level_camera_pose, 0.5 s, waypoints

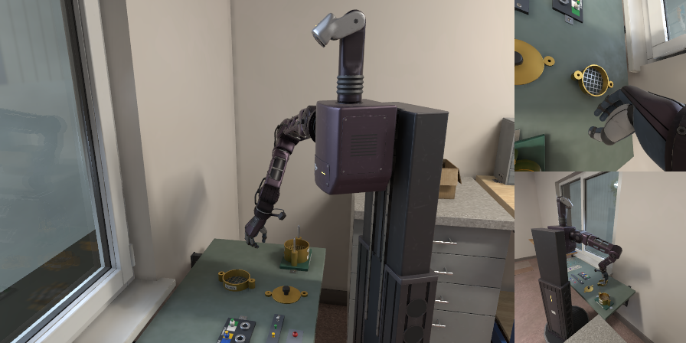R -4 650 1270, 22 89 39, -83 38 -40, 18, tips 12 24 104, 17 55 105, 3 55 105, -10 56 102, -23 57 92. Base. Camera 776, -1 28 96, 100 2 0
R499662567522589539417538460018t500500500i500500500m500500500r500500500l500500500 B500500500

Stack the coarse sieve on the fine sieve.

R472676541496590543450535421019i500501500
